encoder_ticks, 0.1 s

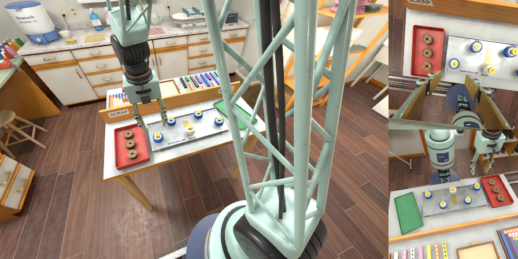R joints -21 22 126 0 32 21, 570 205 186, 1 0 -100, 0 -100 0, 80. Torso joints 143. Camera 52 184 707, 61 -22 -76, -33 -94 0
1812,2296,3476,2049,2414,2284,80,143

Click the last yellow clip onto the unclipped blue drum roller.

1810,2296,3478,2048,2420,2287,120,143
